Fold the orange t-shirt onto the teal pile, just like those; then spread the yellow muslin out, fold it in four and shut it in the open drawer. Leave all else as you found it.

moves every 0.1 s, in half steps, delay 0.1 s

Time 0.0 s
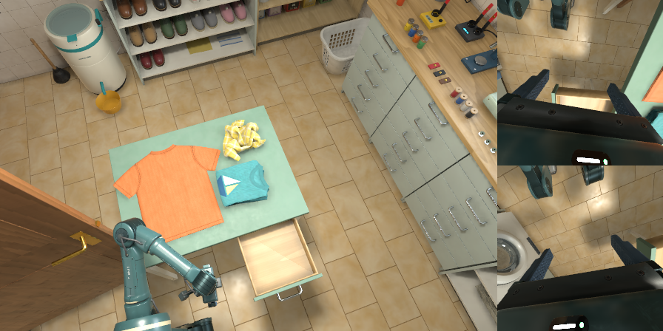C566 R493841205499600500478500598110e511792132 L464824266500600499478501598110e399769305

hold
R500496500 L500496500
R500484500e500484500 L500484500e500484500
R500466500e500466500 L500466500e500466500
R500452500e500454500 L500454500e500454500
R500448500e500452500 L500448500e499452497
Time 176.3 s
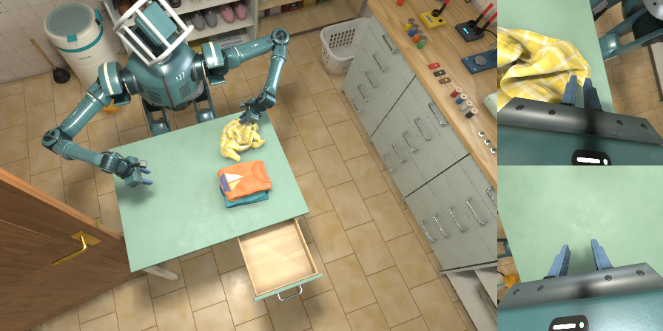C566 R395815372537592512532500405041e309783397 L487839458445583505509500600024e531781529

L502492505
L502494505
L503496504
L502498501
hold
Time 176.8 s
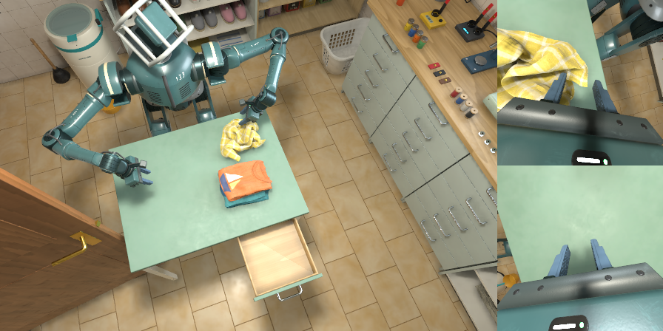C566 R395815372537592512532500405041e309783397 L487838459445583505509500600051e530781530

hold
L493506501500500500496
L486512502499502497491
L483518503
L483522503499502497500
L484526501
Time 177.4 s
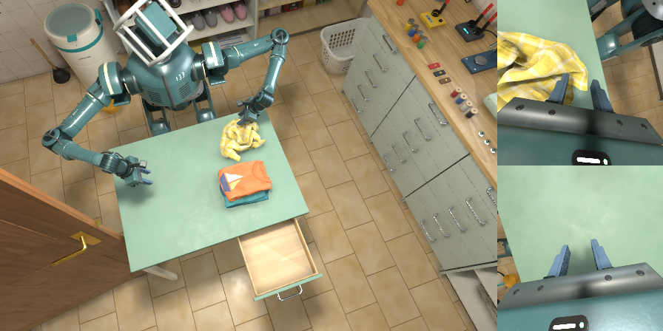C566 R395815372537592512532500405041e309783397 L484841460447584505510500599042e531780529

L487526498
L492524498501500498500
L496520498
L498516499
L500512500500500500497
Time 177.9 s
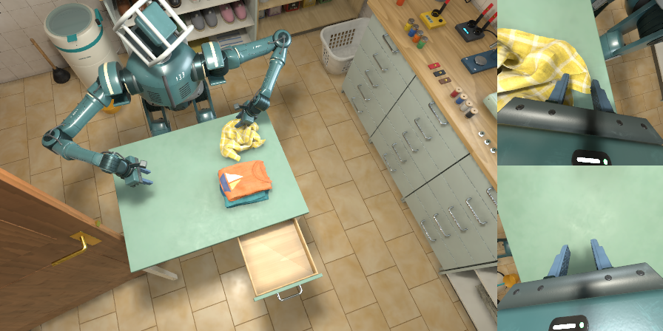C566 R395815372537592512532500405041e309783397 L482847459447585506510500599042e533779525

L500508500
L499510502500500500495
hold
L500510504503500499496
hold
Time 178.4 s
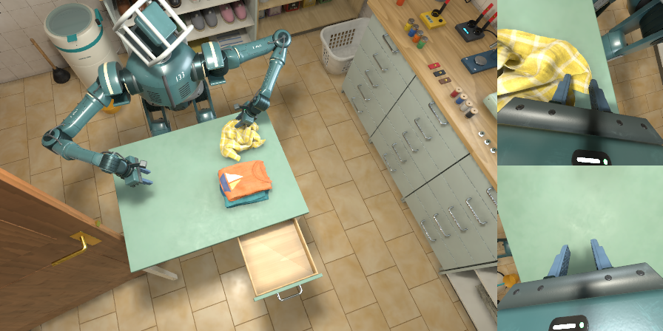C566 R395815372537592512532500405041e309783397 L482847459447585504510502599032e532779526

L500510504504500500494
hold
L502510505504500497496
hold
L502510505503500499494
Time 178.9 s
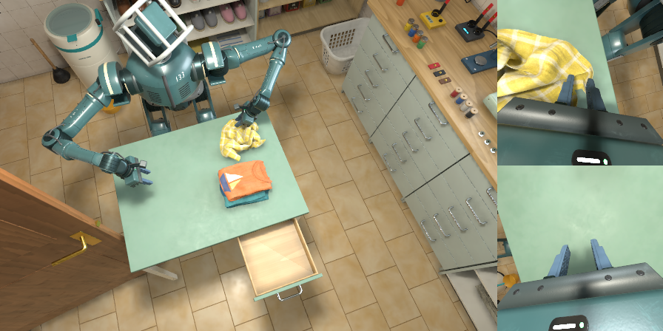C566 R395815372537592512532500405041e309783397 L482847459447585504510502600024e532779526

hold
L500510504504500500496
hold
L502510505504502497494
hold
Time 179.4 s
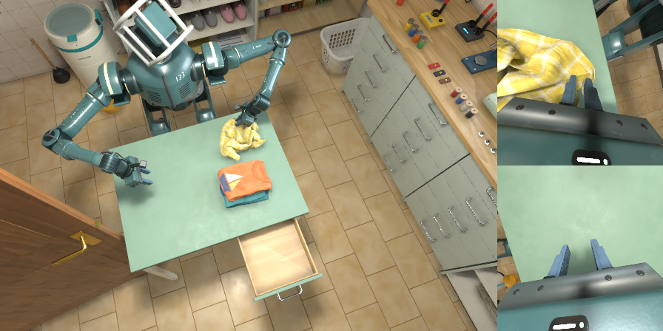C566 R395815372537592512532500405041e309783397 L482847459447585504510502599011e532779526

L500510504503500499494
L501510503503500499494
hold
L501510503
L501510503503500499500
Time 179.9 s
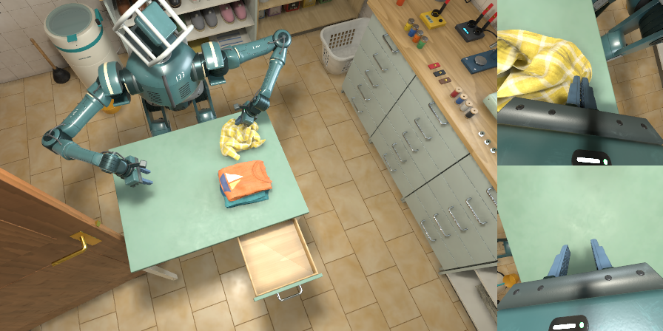C566 R395815373537592512532500405041e309783397 L482847459447584505510501599004e532779526

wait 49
R499498502501500498500 L501504503
R500496504502502496500 L501496503
R500494504501502494500 L503484499
R498492504502502492500 L503472495501498503500
R497492505502500492500 L504466493500498504500e495508506
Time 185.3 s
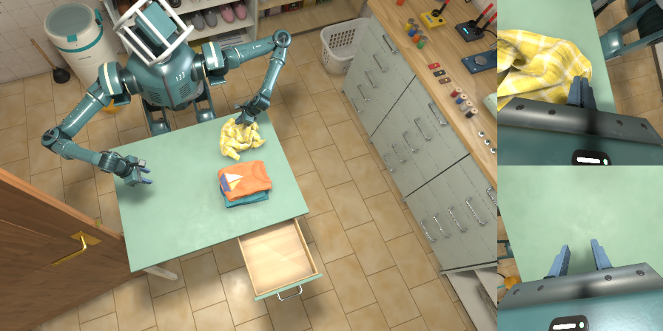C566 R395813373541590513531499405041e307783398 L482845459447585505510500599003e532779526

R498494508502500492500 L504464493500498504500e496508504
R498494508502502492500 L505460491500498504500e497506505
R497492505502502492500 L505458491502498505500
R497490505502502492500 L505456491501498507500
R498492508505502491500 L503454490500496509500
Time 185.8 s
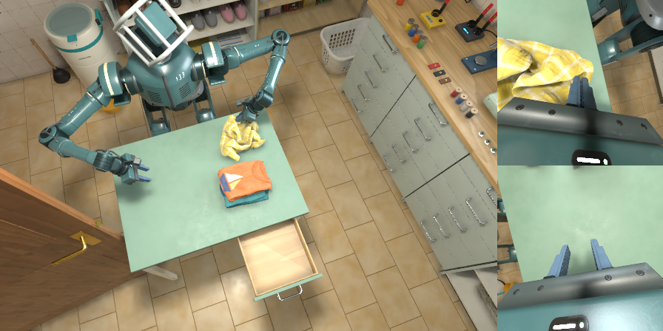C566 R394811375548587514529499404041e303783401 L483834457443582505508500600003e531781527

R498492508503502490500 L501452489500494513500
R498490508503502490500 L502448487500494513500
R498490508503502490500 L504448488500492513500
R496490507504502488500 L502444487499492515500
R495490509504502488500 L500442487499492515500
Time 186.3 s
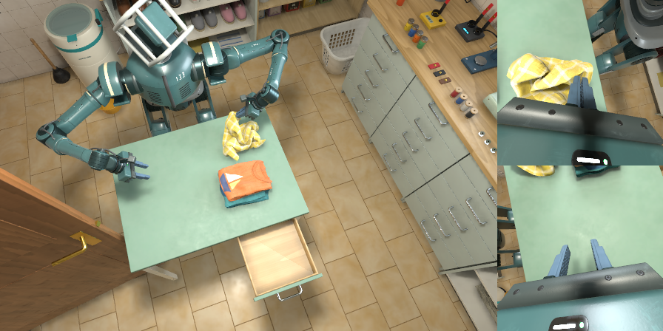C566 R394809377556582515527499404041e299784405 L484820454434575500502501600003e531781528

R497490510503502490500 L498442486499492515500e502508492
R498490508503502490500 L498442486501492516500e504508493
R498490508504502488500 L499438484501492516500e505502489
R496490507504504488500 L499436484501492516500e505500494
R495490509504504488500 L496436485498490517500e503498495
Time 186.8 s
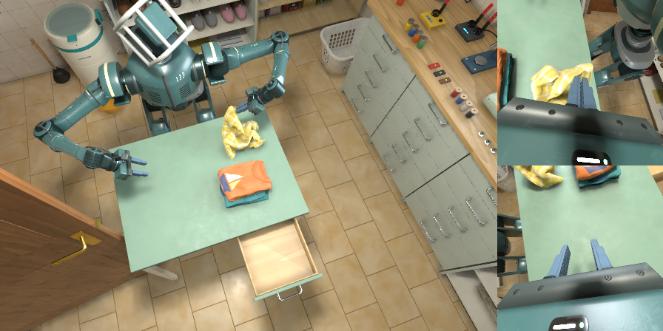C566 R393806379564575516525499403041e295784409 L484804449424565495494501600003e532782526

R497490510502502487500 L496436485498490517500e504500493
R497490510503502486500 L496438487499490515500e504502493
R496490507505502487500 L494436486499490515500e505500491
R495490509504502488500 L491434487497490514500
R497490510504502488500 L488436485495490513500
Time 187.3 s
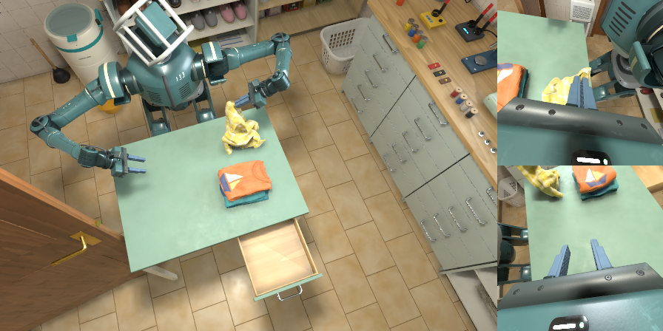C566 R392803382573566517522500403041e291784414 L482786445416553486484500599003e533782524

R497490510504502488500 L484434483495488513500
R498490508502502487500 L480434483497488514500
R496490507502502487500 L478434482497488514500
R495492509503502486500 L476434481495488515500
R495492509503502486500 L473434482495488515500
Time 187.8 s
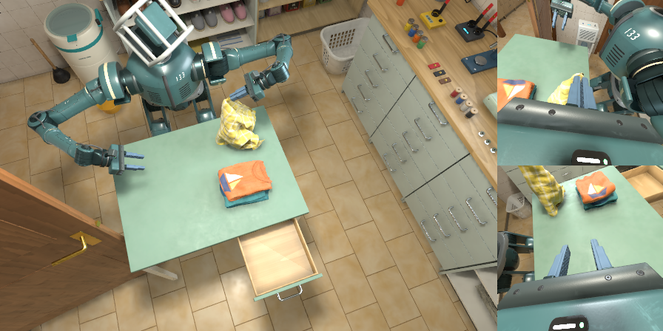C566 R391800384581557517520500402041e287784420 L478768441413542476473501596003e535780520

R495490509502502487500 L473436482495490513500
R496490507502502487500 L471436481495490513500
R496492507502502487500 L472438479495488513500
R495492509502502487500 L472440479497488514500
R495492509502502487500 L472442479495490513500
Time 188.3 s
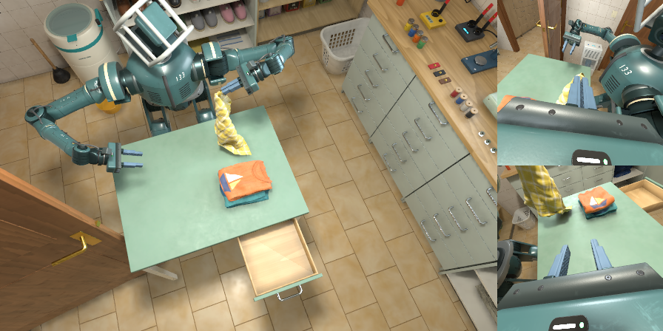C566 R390798386587546516518499402041e284782425 L470751436411530465463501593003e537776514

R496492507502502487500 L472442479496490512500
R496492507502500487500 L475446478495488509500
R495492506502500487500 L475448478496488507500
R495492506503502490500 L473448478496490507500
R495492506503502490500 L471450477496490507500
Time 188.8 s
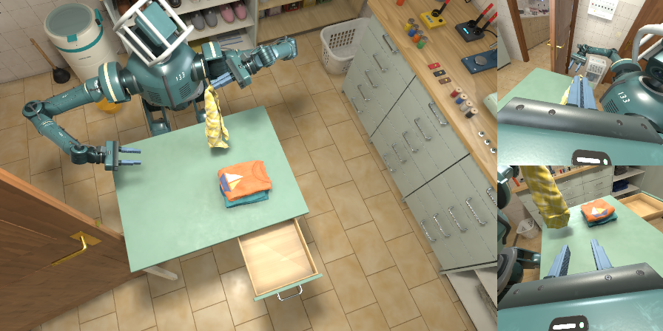C566 R389795388592536515516499401041e281780430 L463736430413521455454500589003e539771505

R496494507501502489500 L472454479497490505500e502470470
R495494506501502489500 L472454479496490504500e500466473
R495494506501502489500 L473456478496490504500
R496496504503502490500 L473458478497490505500
R498494504503500490500 L473460478497492505500
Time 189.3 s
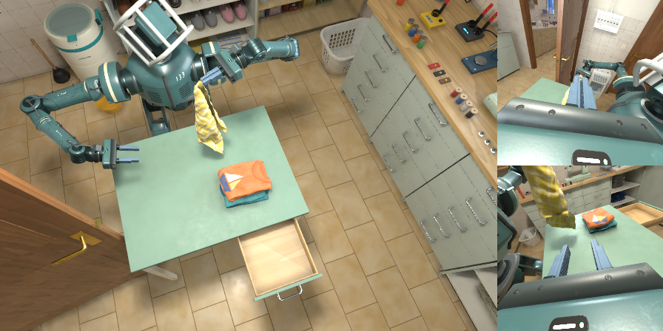C566 R387794390595527513514499401041e280777434 L455724424417516447446501584003e539762497

R497494505502500492500 L472462479497492505500
R496496504502502492500 L475466478497492505500
R496496504502502492500 L478468482497492505500
R497496505502500492500 L478470482496492503500
R497496505501500494500 L478472482496494503500
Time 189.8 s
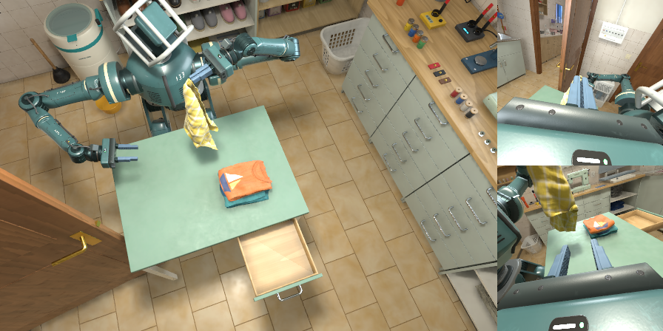C566 R386792391597519513513500401041e279776436 L448714418420511441440500580003e537753489

R496496503501500494500 L480476483498494504500
R498496504501502494500 L485478486498494504500
R499498502 L490486493
hold
hold
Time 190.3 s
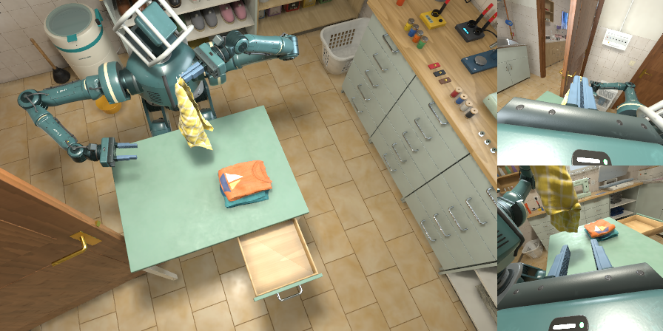C566 R386791392598514512512500401041e278775437 L444709415423509437437500577003e535748486

hold
hold
hold
hold
hold
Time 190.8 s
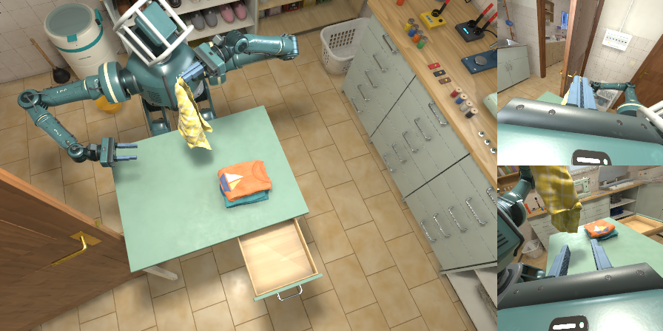C566 R386791392598514512512500401041e279775437 L444709415423509437437500577003e535748487

hold
hold
hold
hold
hold
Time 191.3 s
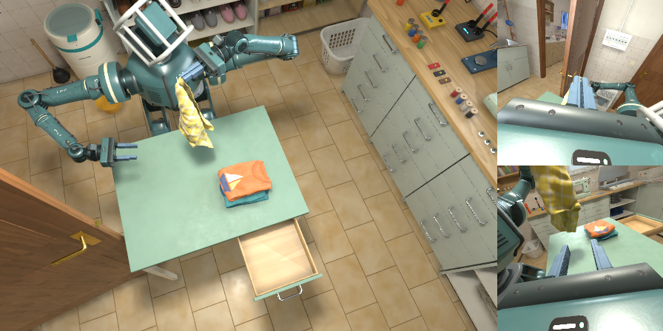C566 R386791392598514512512500401041e279775437 L444709415423509437437500577003e535748487

hold
hold
hold
hold
hold
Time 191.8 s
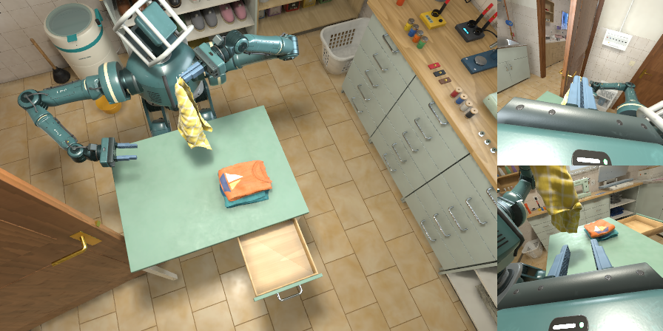C566 R386791392598514512512500401041e279775437 L444709415423509437437500577003e535748487

hold
hold
hold
hold
hold
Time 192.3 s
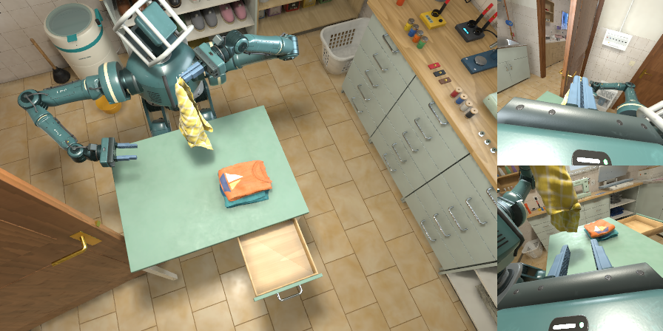C566 R386791392598514512512500401041e279775437 L444709415423509437437500577003e535748487

hold
hold
hold
hold
hold
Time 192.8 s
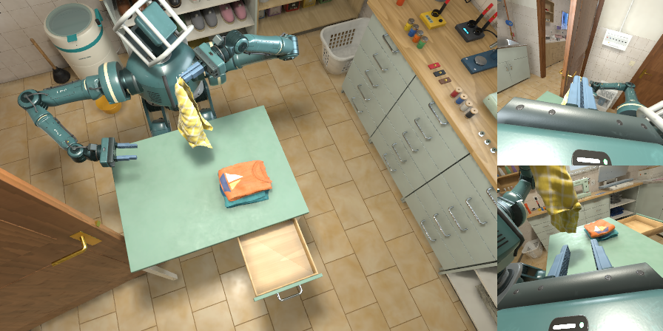C566 R386791392598514512512500401041e279775437 L444709415423509437437500577003e535748487

hold
hold
hold
hold
hold
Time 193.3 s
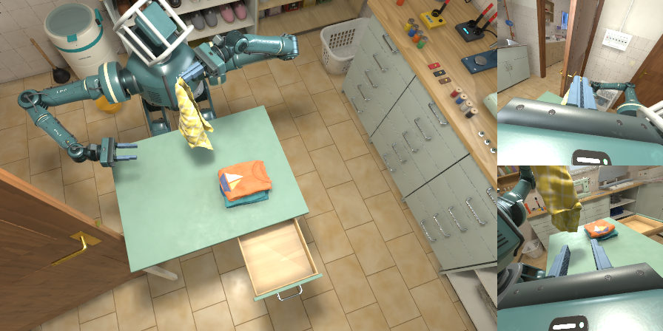C566 R386791392598514512512500401041e279775437 L444709415423509437437500577003e535748487

hold
R504500502500498496500 L500496496
R509500505501498494500 L499492493
R511500505502498492500 L497490492
R512500506501498489500 L497488492
R512500506502498487500 L498486490
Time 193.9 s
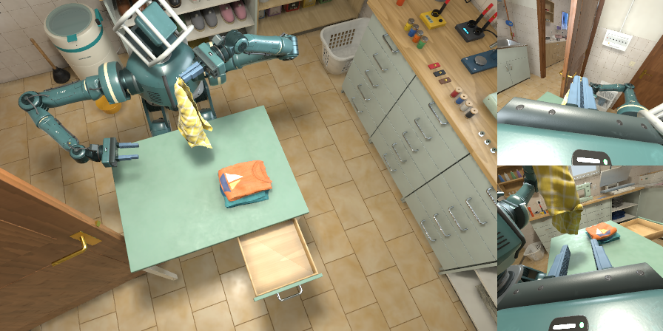C566 R388791393599508514514500401041e279776436 L444707413423509437437500577003e535747485

R514498507502498487500 L499486488
R515498510503498486500 L497486487
R515498510503498486500 L497484487
R518496509503498486500 L497482487
R520496510502496483500 L497482487
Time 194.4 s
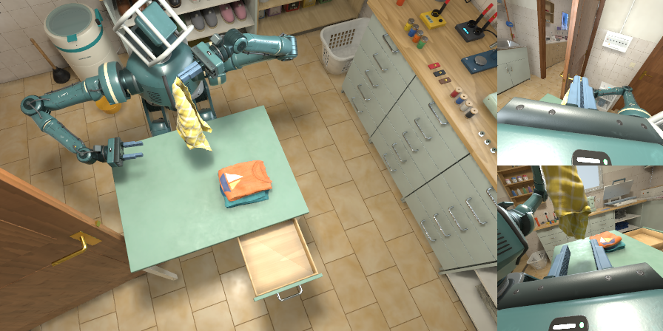C566 R392791395599495515516501401041e280780433 L443703410423509437437500577003e533744481

R520496510502496483500 L498482486
R520496510504498484500 L498482486
R519496512504498484500 L498482486
R521494513502496483500 L496480487
R521494513502496483500 L496480485
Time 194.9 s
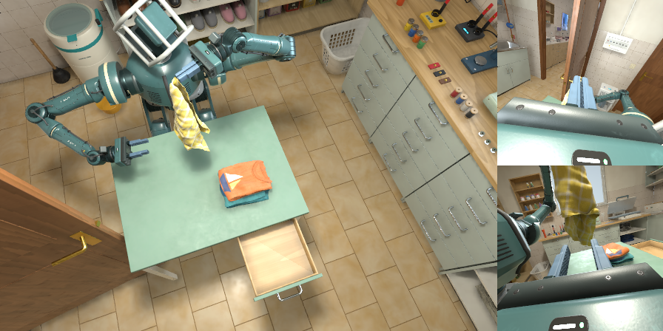C566 R398789398596479518519500402041e283786428 L442698406423509437437500577003e531740478

R521494513502498483500 L496480485e488484492
R522494514503498481500 L498482486e490484493
R522492514505498482500 L498480486
R521492511504500484500 L497482483
R521490513504500484500 L496482485
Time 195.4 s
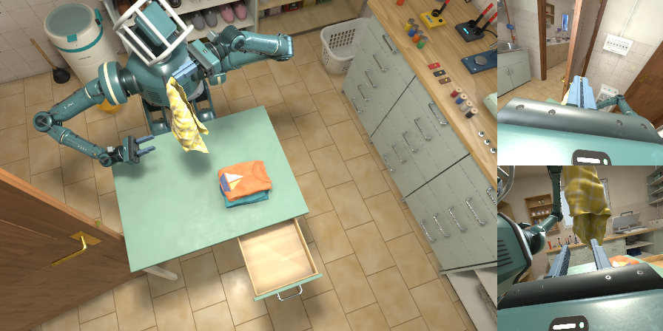C566 R403787401591463519520500402041e287795424 L442693401423509437437500577003e528736474

R519490512504500484500 L497482487
R519490512504500484500 L497482487
R519490512503500486500e521528486 L498484486
R519488512503498486500e519526485 L498484486
R518488514503498486500 L499484488
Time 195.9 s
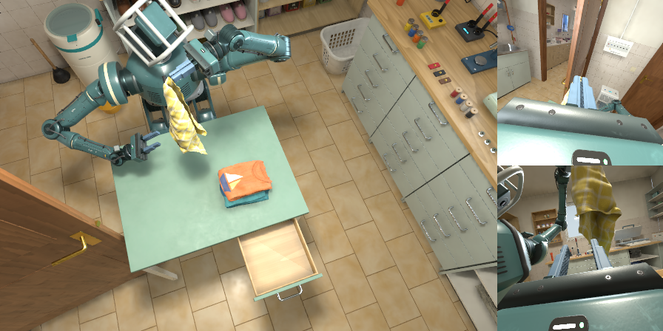C566 R409785405585450518520500402041e292803421 L441688398423509437437500577003e525734471

R516490513502500487500 L498484490
R515490510502500487500 L497486492
R513492509501500489500 L497488492
R512492508503500490500 L500488491
R510494507502498492500 L499490493
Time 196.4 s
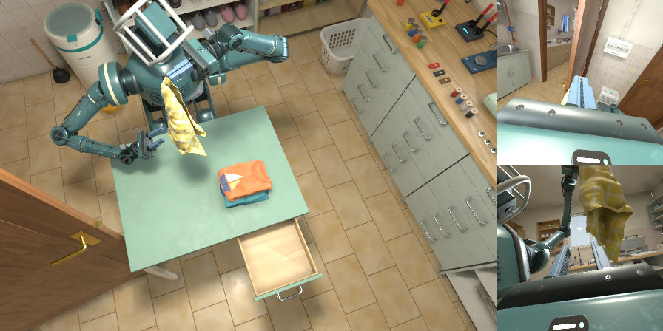C566 R412782407578440517521500402041e297811419 L441685395423509437437500577003e522732468

R507496504
R502500501501500498500
R500500500 L500500500
hold
hold
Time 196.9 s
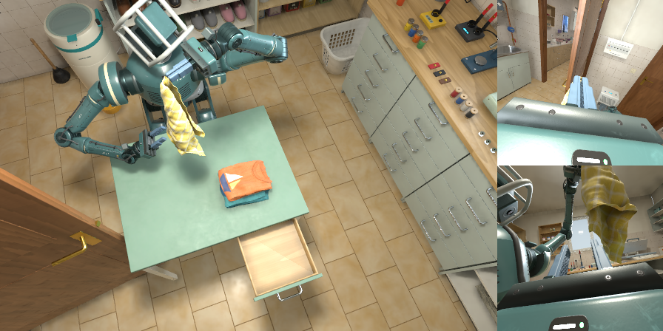C566 R413781408577438517521500402041e298813419 L440684395423509437437500577003e522731468

hold
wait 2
R503494495
R506488488501500498500
R509484482501498494500
R509482482501498494500
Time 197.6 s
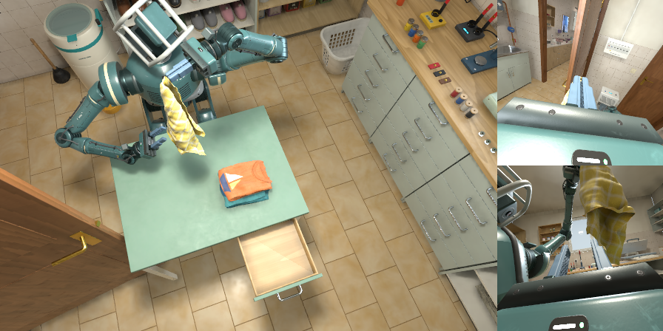C566 R414780406576437517521500402041e301814417 L440684395423509437437500577003e522731468

R509478482501500494500
R511476483501500494497
R512476486502498492500
R513476491
R514476494503498495500
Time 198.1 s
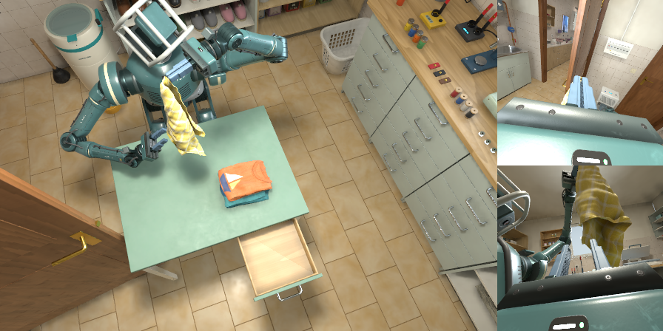C566 R417774402572432517523500403038e306816413 L440684395423509437437500577003e522731468

R515474496e520502483
R519476498502500496500e520502483
R519478503499500497500e521504486
R516482504499498497500
R513486502501498498500
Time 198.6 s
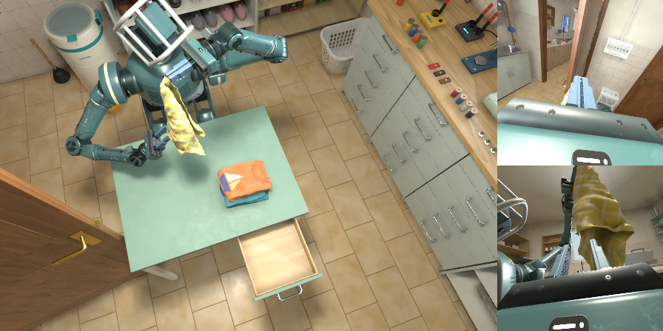C566 R422767402569430517524500403038e312817409 L440684395423509437437500577003e522731468

R508492502
hold
hold
hold
R504494500
R510488503
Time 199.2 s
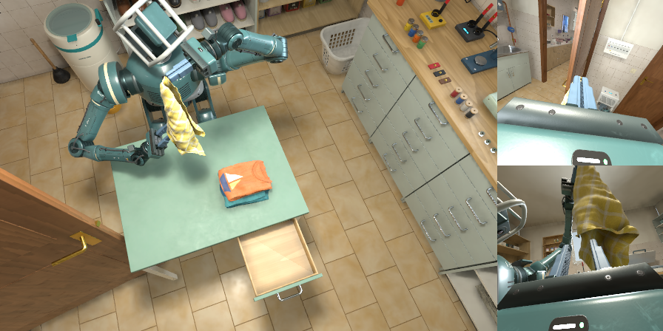C566 R423766402569429517525500403038e313818408 L440684395423509437437500577003e522731468

R513484505
R513480505
R516478504
R518478505
R518478505
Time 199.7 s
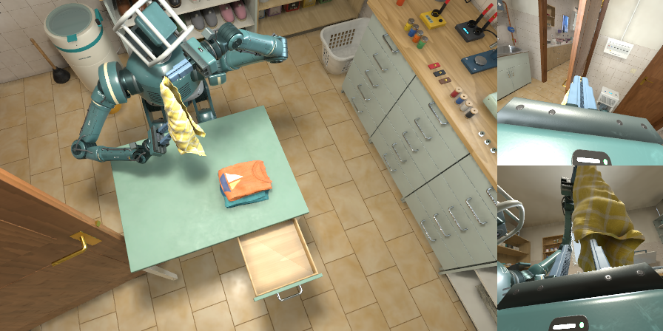C566 R427761403569429518525500403038e318819406 L440684395423509437437500577003e522731468

R518478505
R516478504
R515478505
R513482505
R512488504
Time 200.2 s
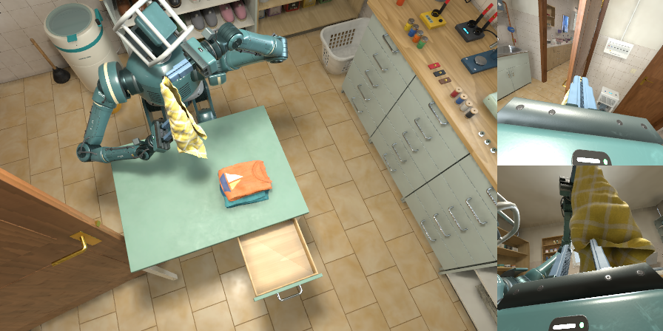C566 R432755404569429518525500403038e324819403 L440684395423509437437500577003e522731468

R506494501
hold
hold
R500500500500500500489
hold
